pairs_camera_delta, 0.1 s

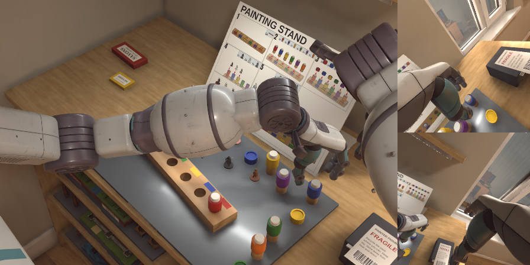R 325 -6 863, 9 65 75, 82 -48 32, 119, tips 21 -14 152, 30 130 154, 6 130 155. L 267 94 1177, -2 72 69, -94 22 -26, 60, tips 21 -18 154, 34 -98 155, 9 -98 155. Camera 997, 0 -72 -70

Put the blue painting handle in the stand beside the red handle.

R: position x=-1 y=+0 z=+0 thumb thumb_x=+0 thumb_y=+0 thumb_z=+0 index index_x=+0 index_y=+0 index_z=+0 | L: position x=+4 y=+2 z=+4 rotation rx=+0.4 ry=+0.4 rz=-0.6 grip=+1 thumb thumb_x=+0 thumb_y=+1 thumb_z=+0 index index_x=-1 index_y=+0 index_z=+0
